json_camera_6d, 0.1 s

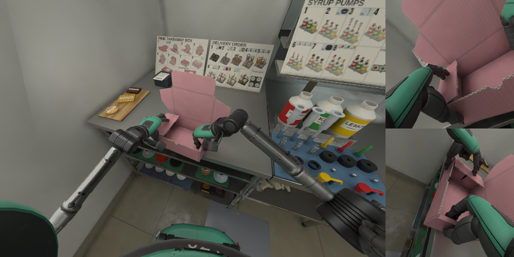R 39 81 553, 4 70 72, -82 -39 42, 5, tips 13 33 125, 23 51 125, 7 55 124, -10 43 54, -22 42 50. L -143 16 592, 8 35 93, -26 91 -32, 94, tips 15 0 125, 25 -110 122, 7 -108 123, -10 -42 60, -22 -40 54. Base. Head 7 42. Camera 508, -1 -68 -73
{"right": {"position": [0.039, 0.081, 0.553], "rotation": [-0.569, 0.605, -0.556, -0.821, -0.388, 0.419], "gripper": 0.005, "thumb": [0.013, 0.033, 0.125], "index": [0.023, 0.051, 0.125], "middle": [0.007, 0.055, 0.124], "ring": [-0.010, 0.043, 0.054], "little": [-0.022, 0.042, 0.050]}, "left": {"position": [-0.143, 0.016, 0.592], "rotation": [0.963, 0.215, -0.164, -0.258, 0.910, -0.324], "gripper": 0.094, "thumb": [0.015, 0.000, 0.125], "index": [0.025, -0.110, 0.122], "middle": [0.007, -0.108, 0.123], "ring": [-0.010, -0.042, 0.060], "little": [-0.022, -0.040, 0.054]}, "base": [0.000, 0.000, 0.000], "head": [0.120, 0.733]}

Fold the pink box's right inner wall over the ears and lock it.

{"right": {"position": [0.041, 0.094, 0.565], "rotation": [-0.575, 0.585, -0.572, -0.818, -0.385, 0.428], "gripper": 0.000, "thumb": [0.016, 0.045, 0.121], "index": [0.023, 0.048, 0.124], "middle": [0.006, 0.054, 0.124], "ring": [-0.011, 0.044, 0.056], "little": [-0.022, 0.042, 0.050]}, "left": {"position": [-0.146, 0.029, 0.606], "rotation": [0.964, 0.210, -0.160, -0.258, 0.883, -0.393], "gripper": 0.093, "thumb": [0.015, 0.008, 0.124], "index": [0.024, -0.102, 0.125], "middle": [0.006, -0.102, 0.125], "ring": [-0.010, -0.040, 0.064], "little": [-0.021, -0.039, 0.058]}, "base": [0.000, 0.000, 0.000], "head": [0.120, 0.733]}
